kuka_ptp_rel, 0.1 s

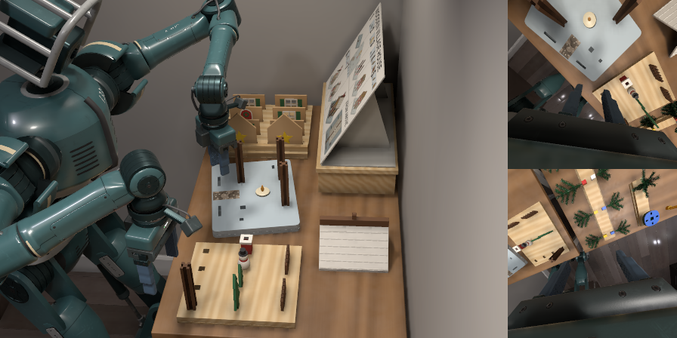R joints 117 62 -93 100 -73 108 -139, 423 -322 329, 0 0 -100, 0 -100 0, 84. L joints 112 45 -105 126 -77 82 -51, 346 147 200, 0 1 -100, 77 -64 -1, 36. Torso joints 391. Base. Camera 902 -1099 1202, -28 75 -60, 95 31 -6

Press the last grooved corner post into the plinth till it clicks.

R: PTP_REL {A1 0.10, A2 -0.06, A3 0.05, A4 -0.11, A5 0.07, A6 0.13, A7 -0.01}
L: PTP_REL {A1 -0.21, A2 -4.74, A3 0.25, A4 -2.31, A5 0.53, A6 -1.07, A7 6.33}
SET_torso({t1 -1.1})
